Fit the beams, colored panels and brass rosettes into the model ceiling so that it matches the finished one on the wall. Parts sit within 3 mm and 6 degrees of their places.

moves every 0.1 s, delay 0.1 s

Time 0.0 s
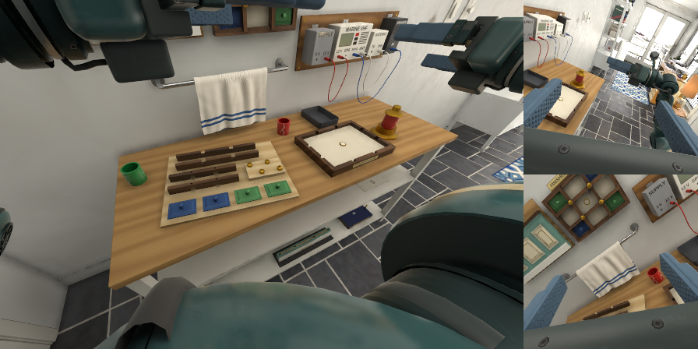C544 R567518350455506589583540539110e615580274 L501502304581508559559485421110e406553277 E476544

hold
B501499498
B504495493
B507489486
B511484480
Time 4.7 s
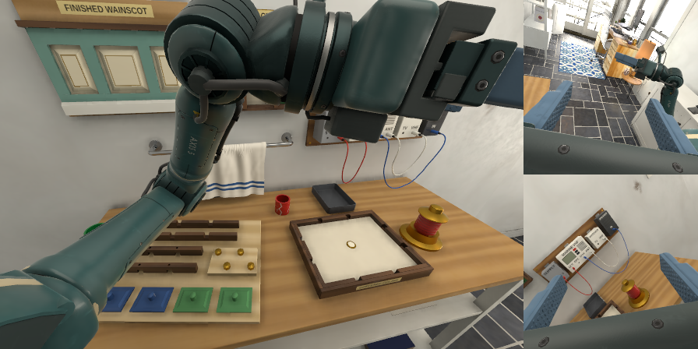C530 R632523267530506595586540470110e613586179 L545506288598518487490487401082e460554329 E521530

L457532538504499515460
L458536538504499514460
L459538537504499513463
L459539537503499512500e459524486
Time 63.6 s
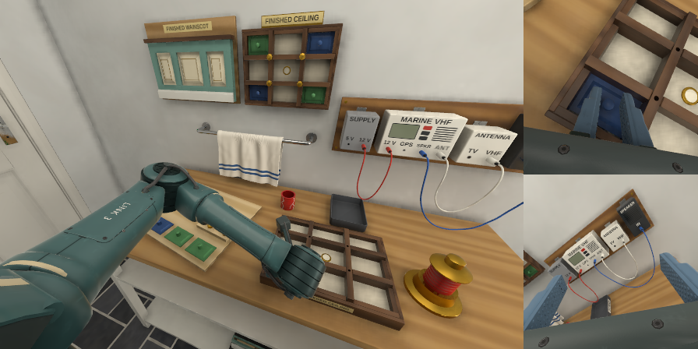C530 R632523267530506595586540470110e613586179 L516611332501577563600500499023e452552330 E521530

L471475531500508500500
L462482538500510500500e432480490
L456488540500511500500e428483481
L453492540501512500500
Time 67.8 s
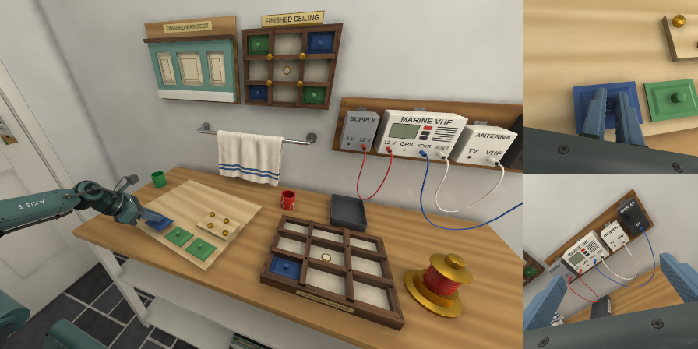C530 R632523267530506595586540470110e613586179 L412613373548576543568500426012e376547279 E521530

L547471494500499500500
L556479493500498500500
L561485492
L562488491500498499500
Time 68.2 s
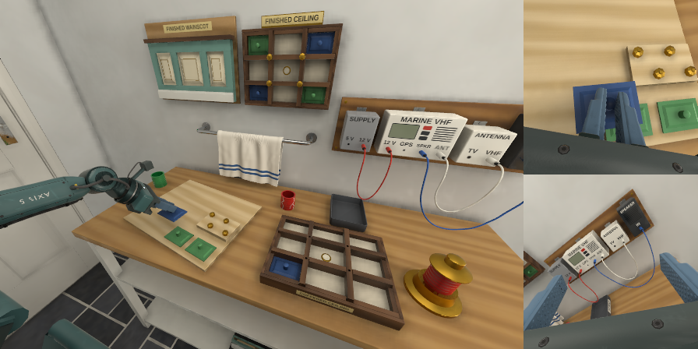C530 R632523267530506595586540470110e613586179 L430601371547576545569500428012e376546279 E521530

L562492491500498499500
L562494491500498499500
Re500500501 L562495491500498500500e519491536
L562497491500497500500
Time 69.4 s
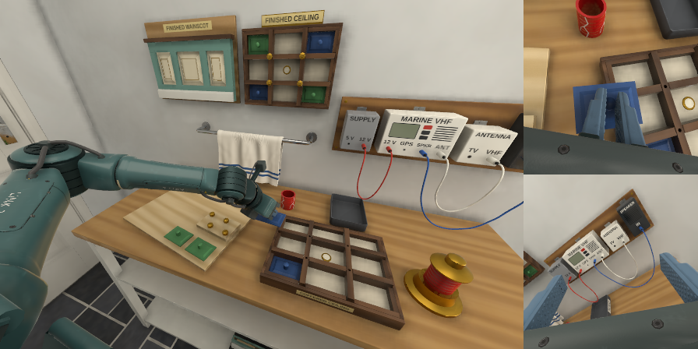C530 R632523267530506595586540470110e613585180 L511595360543576548575500434012e416538323 E521530

L562503491500498500500e563502516
L562504491500498500500
L562504491500498500500
L562505490500498499500
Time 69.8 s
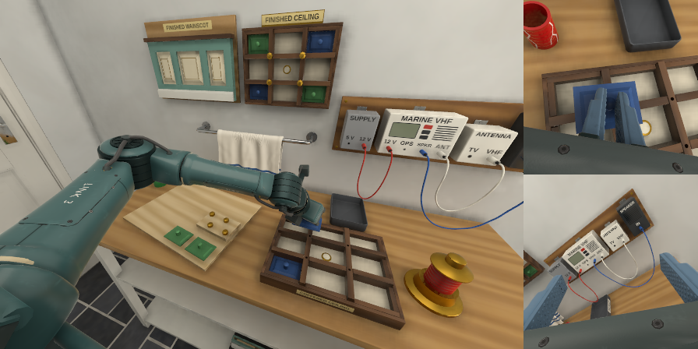C530 R632522267530507595586540470110e614585180 L538596357541576550577500436012e443539330 E521530

L562507490501498499500e565506493
L561508491501498500500e562508488
L555509492e555509484
L545512493500499500500
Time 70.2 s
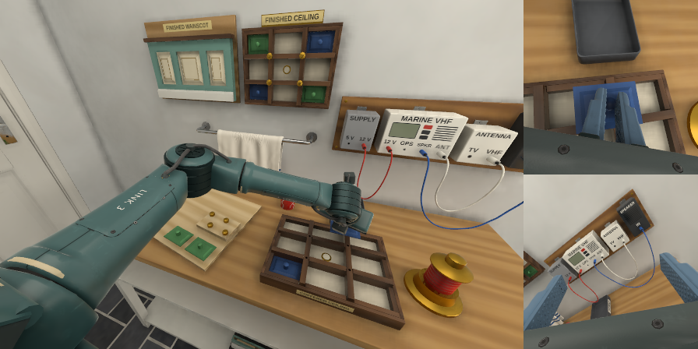C530 R632523267530506595586540470110e613586180 L565600353539576552579500439012e471543327 E521530

L528515496
L512516499
L502511501500500499500
hold
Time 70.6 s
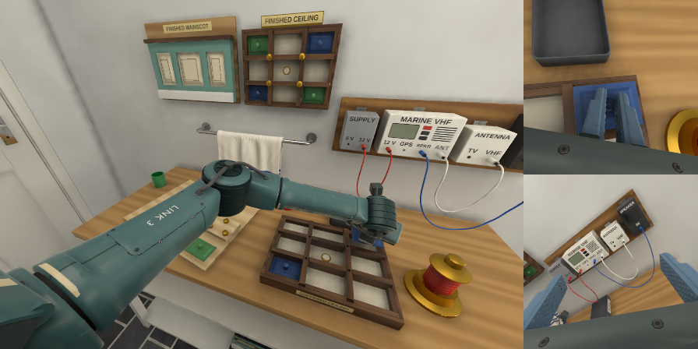C530 R632523267530506595586540470110e613586180 L579606351539576552580500440012e485548322 E521530

L500500500
hold
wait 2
L499503501
L499505501500500501500
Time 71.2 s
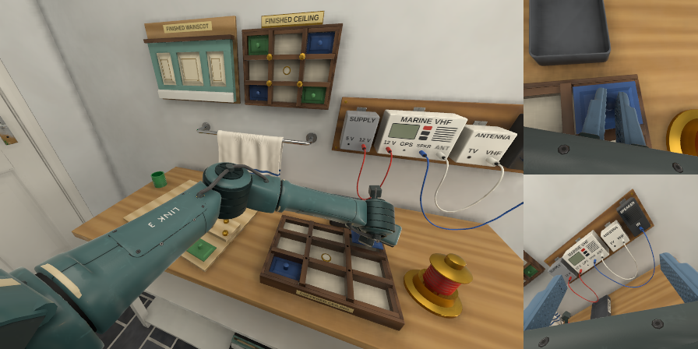C530 R632523267530506595586540470110e613586180 L579607351539576552580500440012e485549322 E521530

L499507501
L500506499
L499505499
L498504499
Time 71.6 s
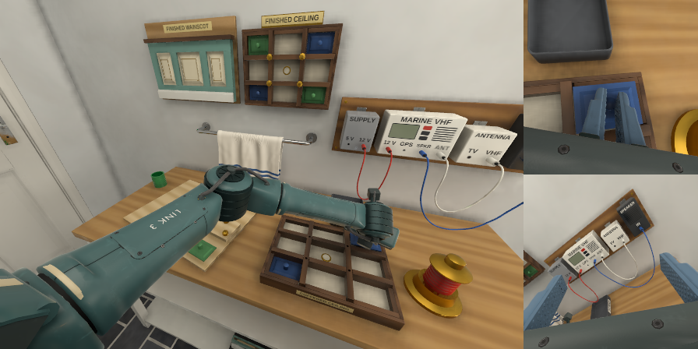C530 R632523267530506595586540470110e613586180 L579610351538576552580501440012e485550322 E521530

L498504499
L499504500
L500505500
L500506500
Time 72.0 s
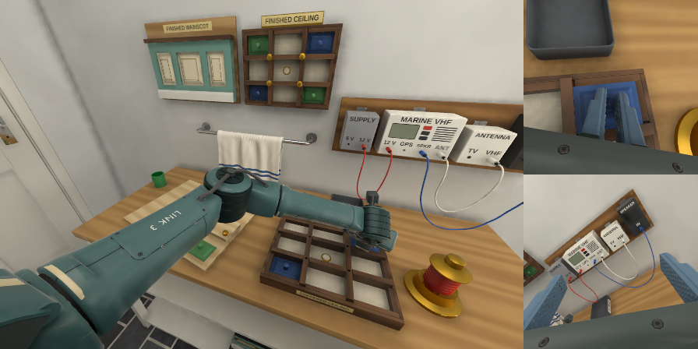C530 R632523267530506595586540470110e613586180 L578611351539576552580500440012e485551322 E521530

L500507500
L500507500
L501507500
L501507500
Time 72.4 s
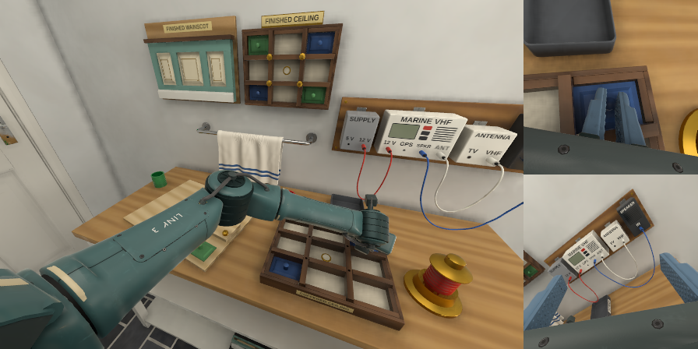C530 R632523267530506595586540470110e613586180 L578614351538576552580501440012e485552321 E521530

hold
hold
hold
L500500501500500500511
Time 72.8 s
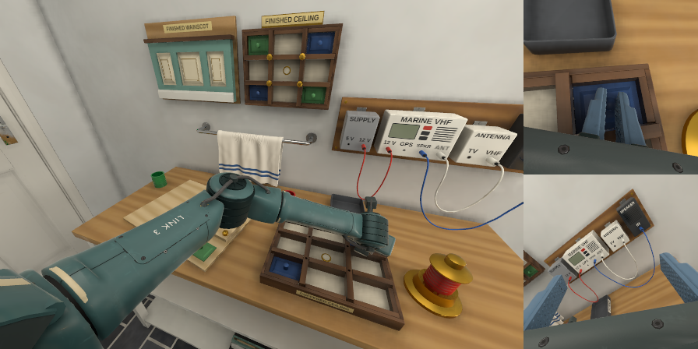C530 R632523267530506595586540470110e613586180 L578616351538576552580501440012e485554321 E521530

hold
hold
hold
L500494500
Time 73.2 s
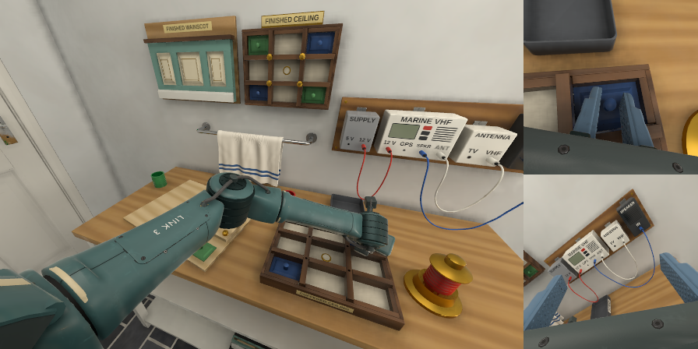C530 R632523267530506595586540470110e613586180 L578616351538576552580501440023e485554321 E521530

L500483500
L490474501
L475472502500502500500
L459475504500503500500
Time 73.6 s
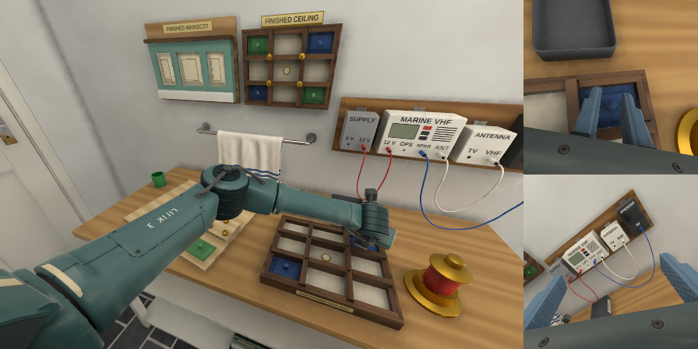C530 R632523267530506595586540470110e613586180 L575608351539576552580501440023e483550323 E521530

Re500499500 L447482505500504500500e444482518
L441489505500505500500e437485514
L438493505499505500500e436488508
L438496505499505501500
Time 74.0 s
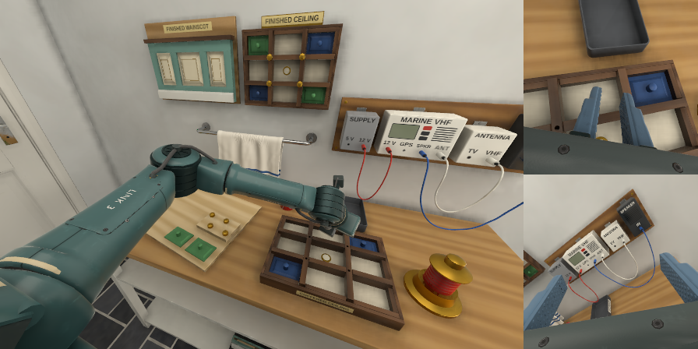C530 R632523267530506595586540470110e613586180 L553601353542576549576500435023e460543330 E521530

L438497505500505501500
L438498505500505501500
L437499505499505501500e434495484
L438500505499505501500e436495478
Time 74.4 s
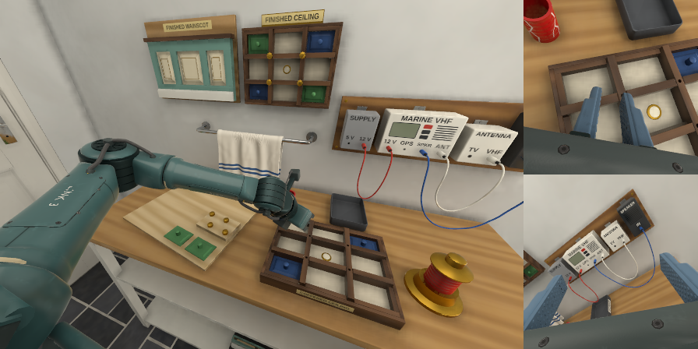C530 R632522267530506595586540470110e614585180 L526598354545576546571501429023e432540328 E521530

L438501505500505500500e439498472
L438502505500505500500e441500466
L438501505499505501500
L439502505499505501500
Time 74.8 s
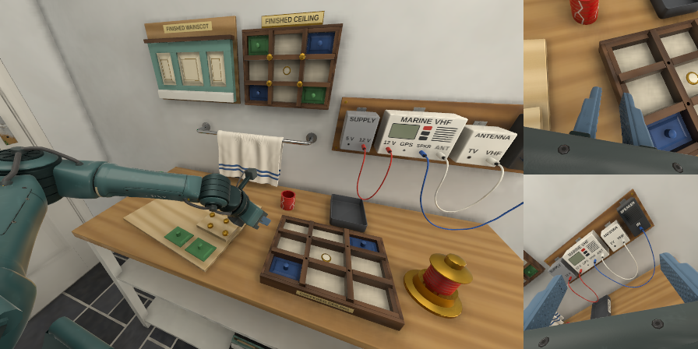C530 R632523267530506595586540470110e613586180 L499599356549577542565500424023e405539317 E521530

L439503506500505501500
L438503505500505501500
L438503505500505501500
L438504505500505501500
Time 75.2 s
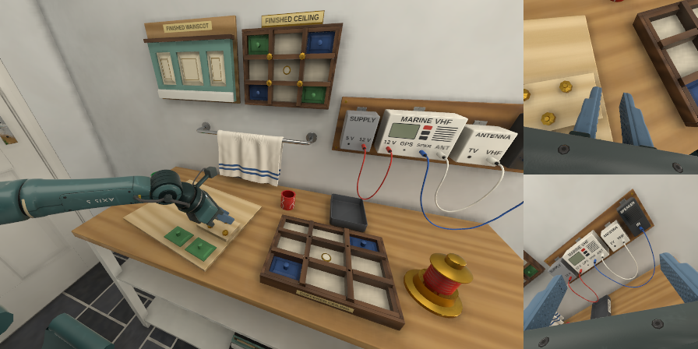C530 R632523267530506595586540470110e613586180 L472600358551577538560500420023e386542298 E521530

L439506505500505501500
L441506505500505501500
L444506504500505501500
L453507503500504500500
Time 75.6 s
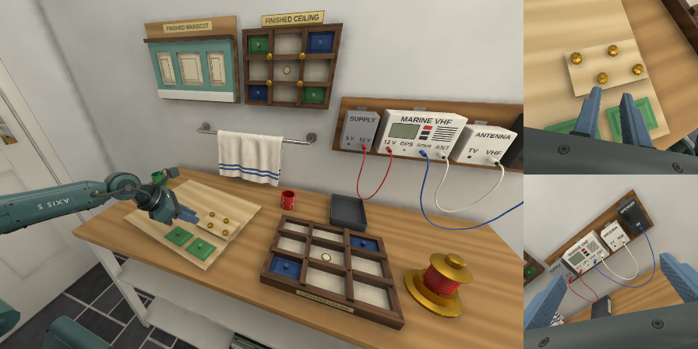C530 R632523267530506595586540470110e613586180 L446602360553578534554500416023e377546281 E521530

L466508503500503500500
L480507502
L491504501
L498501500
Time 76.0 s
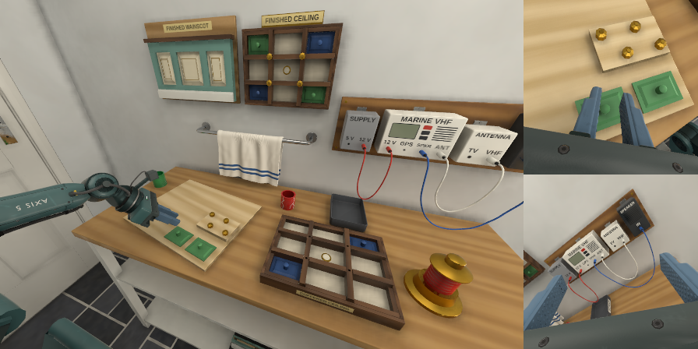C530 R632523267530506595586540470110e613586180 L433605361554578532551500414023e375547276 E521530

hold
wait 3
L501500500
hold
hold
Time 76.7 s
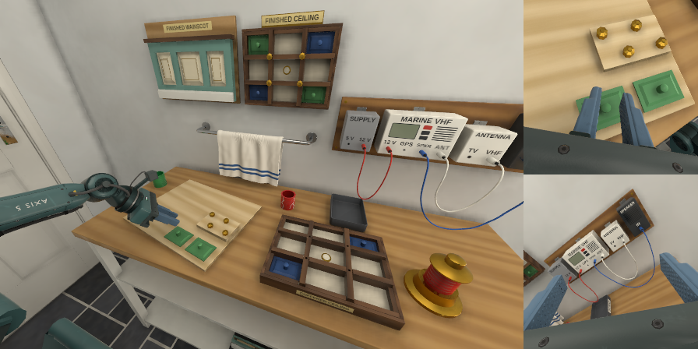C530 R632523267530506595586540470110e613586180 L433605361554578532551500414023e375547276 E521530

hold
L500509500
L500519499499500501500
L500522499
L500519500
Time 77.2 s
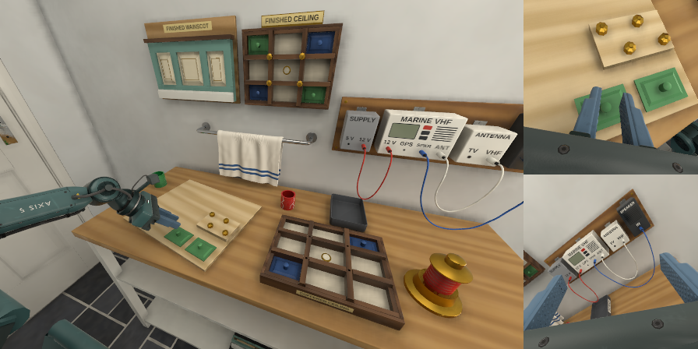C530 R632523267530506595586540470110e613586180 L433609361554578532551500414023e375546277 E521530

L500518500
L500515500
L500509500
L500503500
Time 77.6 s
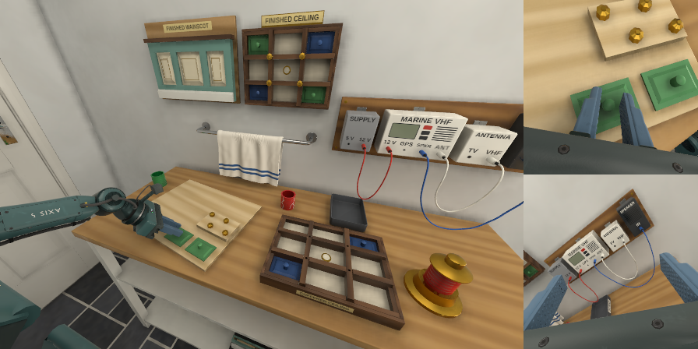C530 R632523267530506595586540470110e613586180 L433617361553578532551500414023e376546279 E521530

L500500500
hold
L500499500500500500477
hold
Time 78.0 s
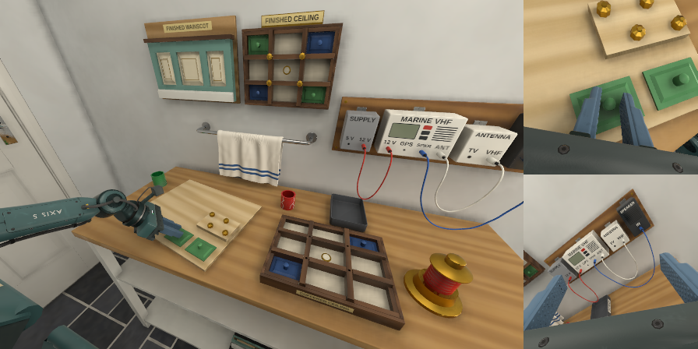C530 R632523267530506595586540470110e613586180 L433618361553579532551500414022e376546280 E521530

L500500500
hold
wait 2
L500489500
L503477500
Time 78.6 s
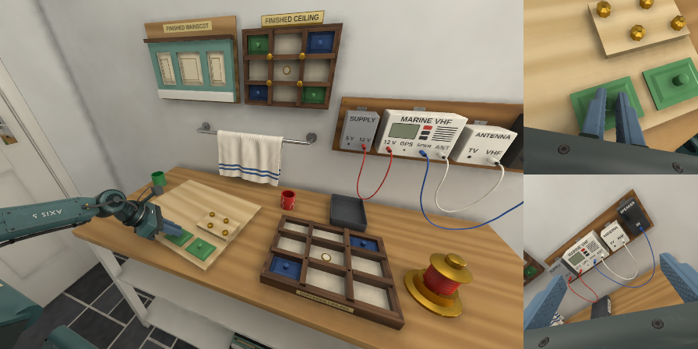C530 R632523267530506595586540470110e613586180 L433617361553579532551500414013e376546280 E521530

L517470501
L534469502500498500500
L548475503500497500500
L555482504500497500500
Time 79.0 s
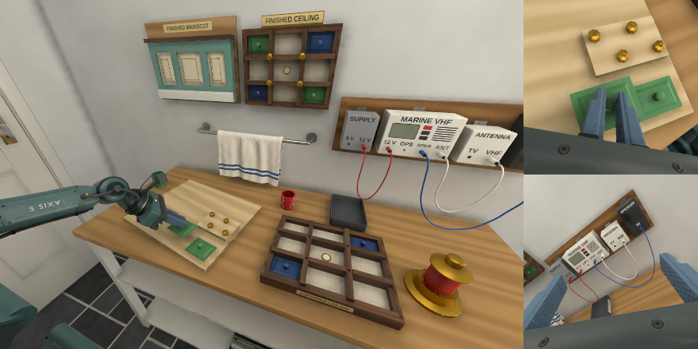C530 R632523267530506595586540470110e613586180 L440606361553579532552500415013e376546280 E521530

L559488504500497499500
L560491504500497499500
L560494503500496500500e526494539
L561495504500496500500e532490542
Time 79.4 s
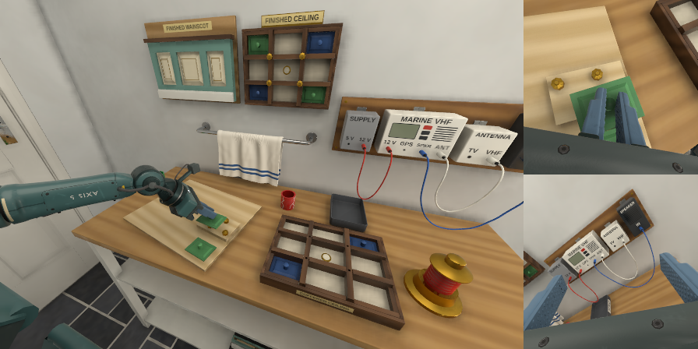C530 R632523267530506595586540470110e613586180 L465600363551578535556500417013e383544294 E521530

L561496504500496499500
L560498504500496499500
L560500503500496499500
L561501503500497500500
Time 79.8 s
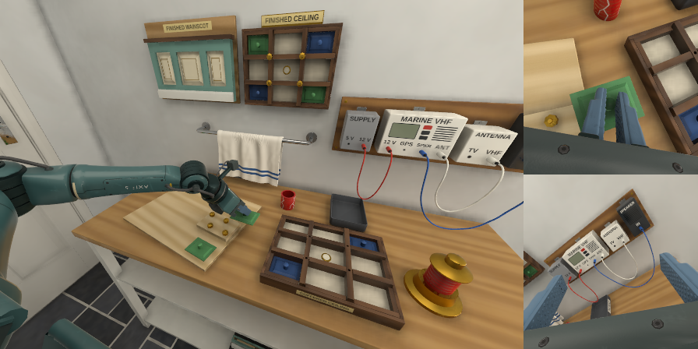C530 R632523267530506595586540470110e613585180 L491598365549578538560500420013e399541312 E521530

L560503504500497500500e554498531
L559505504500496499500
L552507503
L542511502500498500500
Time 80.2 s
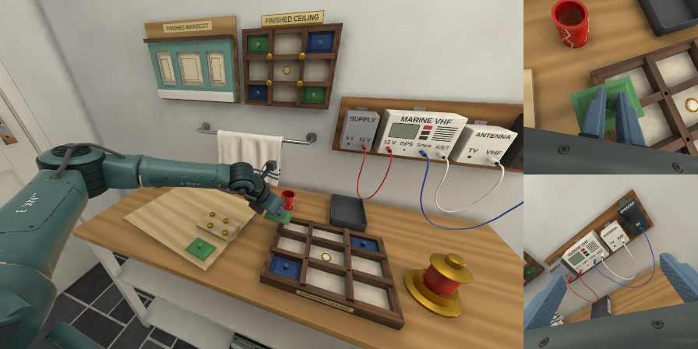C530 R632523267530506595586540470110e613585180 L518600367548578540564500423013e421541325 E521530

L525515502500498500500
L510515501
L501510500
hold
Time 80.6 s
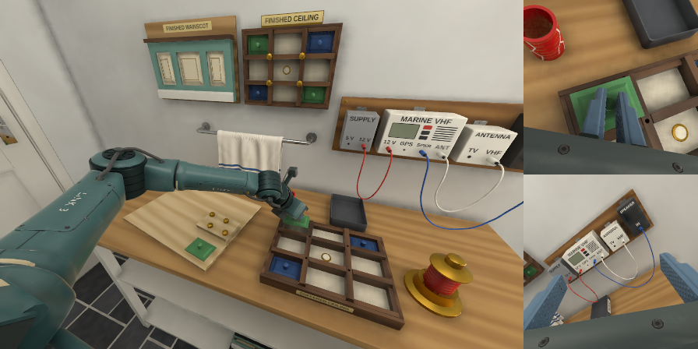C530 R632523267530506595586540470110e613585180 L530605368547578541566500425013e434545329 E521530

hold
L500500500
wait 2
L499503500
L499507499
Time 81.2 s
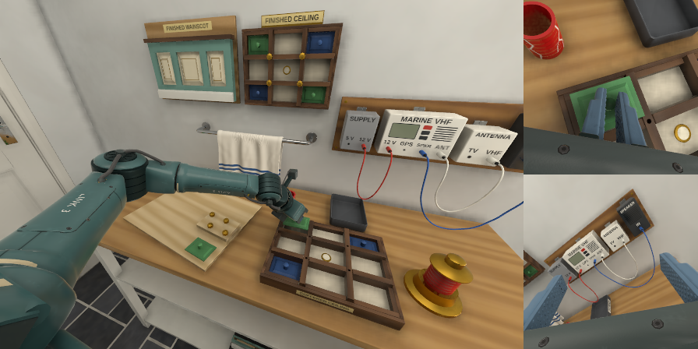C530 R632523267530506595586540470110e613586180 L530606368547578541566500425013e434545329 E521530

L499508499
L500507499
L501505499
L501504498
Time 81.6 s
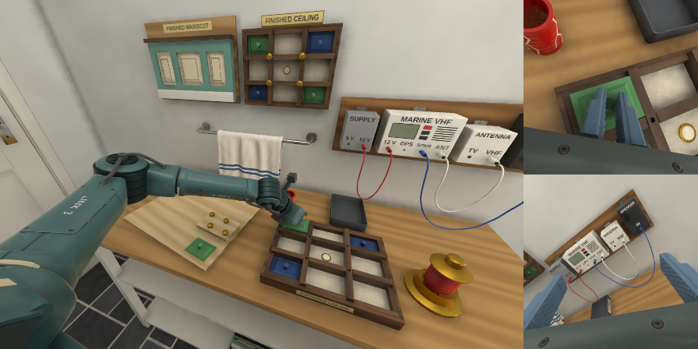C530 R632523267530506595586540470110e613586180 L530610367547578541566500425013e434547329 E521530

L501504498
L500504499e503497501
L500505500e501498500
L500505500499500500500
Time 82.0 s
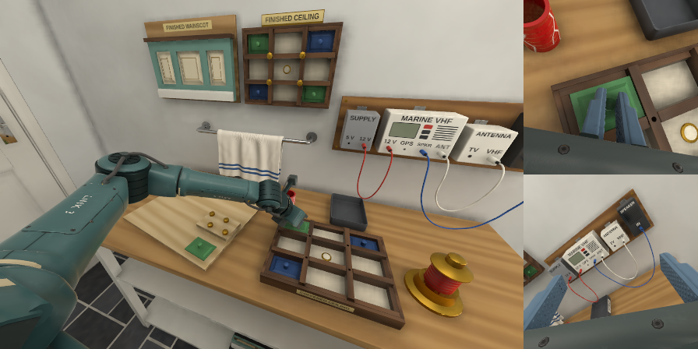C530 R632522267530506595586540470110e614585180 L530611367547578541566500425013e434546329 E521530

L500506500
L500508500
L500507501
L499507501
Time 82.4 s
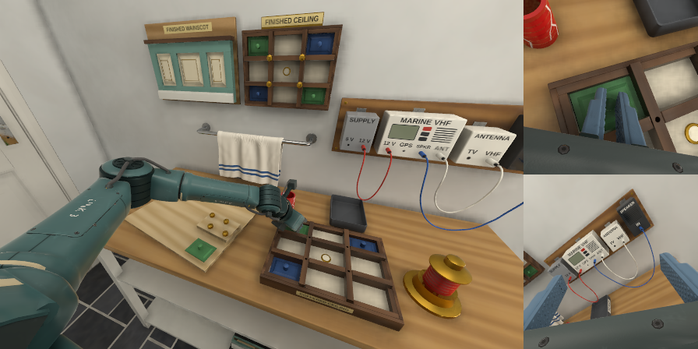C530 R632524267530506595586540470110e612586179 L530615367547579541566500425013e435549329 E521530

hold
L500501500
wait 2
L500501500500500500510
hold
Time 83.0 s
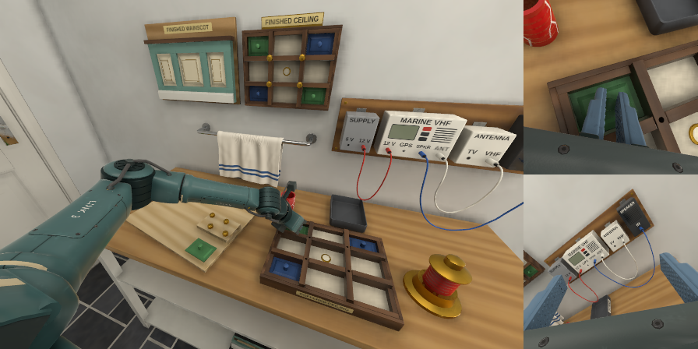C530 R632524267530506595586540470110e613586180 L530616367547578541566500425013e435550329 E521530

hold
hold
L500493500
L500483500
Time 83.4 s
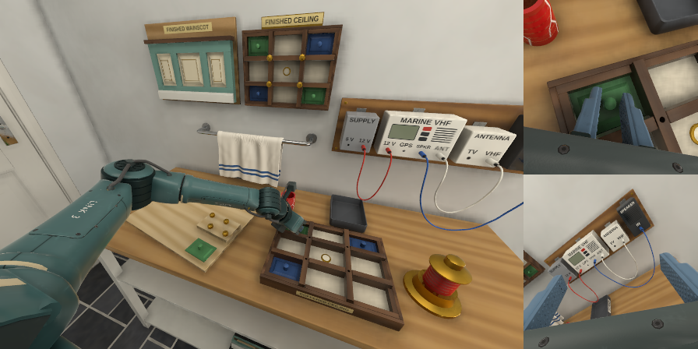C530 R632524267530506595586540470110e613586180 L530617367547579541566500425023e435550329 E521530

L491476498500501500500
L474478494500504500500
L458482491500506500500
Re501500500 L447488488500508501500e447488480
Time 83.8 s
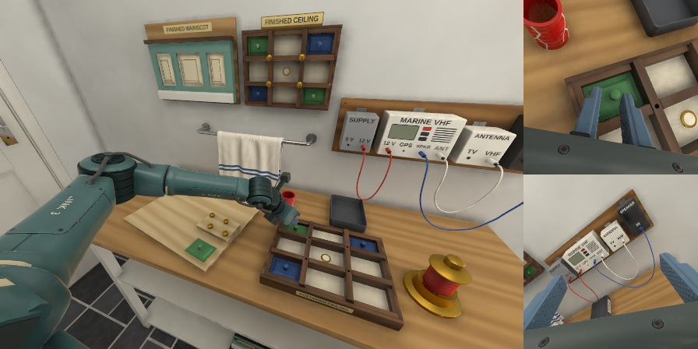C530 R632524267530506595586540470110e612586180 L522607365548578539563500422023e428546328 E521530

L443492486500509501500e444490473
L442495486500509500500
L441496486500509500500
L441497486500510500500
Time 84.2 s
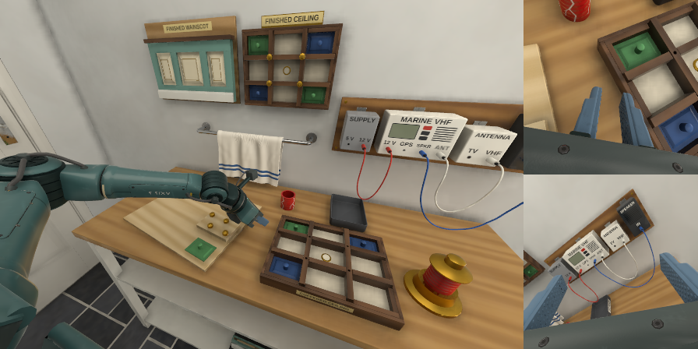C530 R632523267530506595586540470110e613586180 L498603359553578533553500415023e405542317 E521530

L441499486499510501500
L440501486499509501500
L442502486500509500500
L447504487500508500500
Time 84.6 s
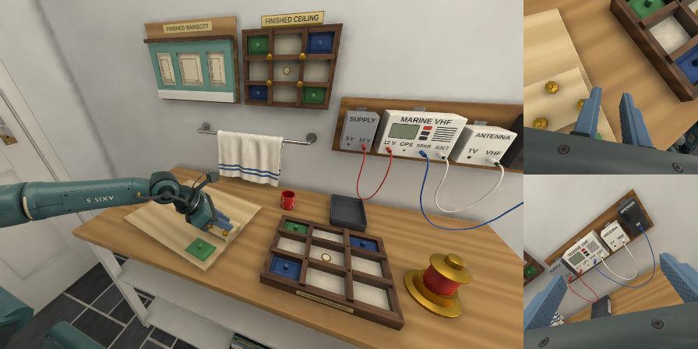C530 R632523267530506595586540470110e613586180 L473603353556579525541500409023e385544297 E521530

L457505490500507501500
L469507493500505501500
L481507496500503500500
L492504498
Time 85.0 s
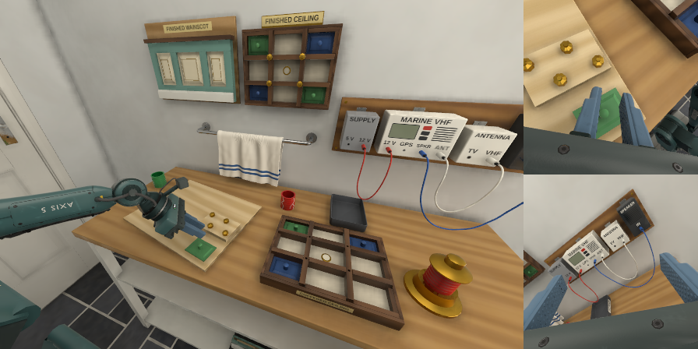C530 R632523267530506595586540470110e613586180 L456605349558579520533500405023e377545282 E521530

hold
hold
L500509500499500501500
L500518500
